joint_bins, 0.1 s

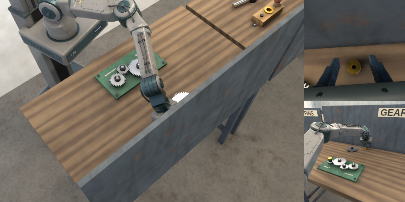R joints -16 77 -74 67 96 51 137, 821 -195 48, 58 -15 -80, -26 -97 -1, 55. Torso joints 505. Camera 1015 -685 1132, -27 44 -85, 85 53 0

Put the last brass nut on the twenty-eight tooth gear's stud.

128 129 129 128 129 127 128 128 128
